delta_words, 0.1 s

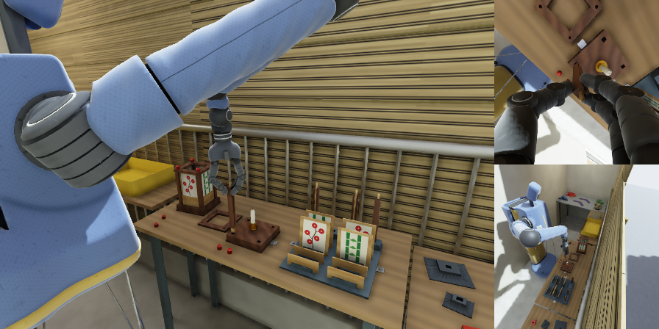R -82 389 916, 4 100 0, 98 -4 22, 7, tips 0 -15 176, 15 14 178, -15 14 177. Base. Camera 595, -1 31 95, 100 4 0

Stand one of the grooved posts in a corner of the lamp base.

R right 1 away 1 ccw 1 close 7t500525486i500479490m500478490 B500500500
